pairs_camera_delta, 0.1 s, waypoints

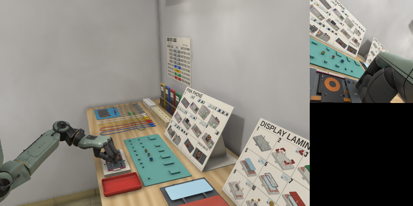R -178 253 1108, 52 84 17, 83 -44 -34, 0, tips 27 53 97, 23 58 149, 8 52 90, -13 49 80. Camera 603, -5 -95 -29

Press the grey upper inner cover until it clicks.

position x=+0 y=+15 z=+4 rotation rx=-0.4 ry=-0.1 rz=+0.6 thumb thumb_x=+0 thumb_y=+0 thumb_z=+0 index index_x=-1 index_y=+0 index_z=+0 middle middle_x=+0 middle_y=+0 middle_z=+0 ring ring_x=+0 ring_y=+0 ring_z=+0
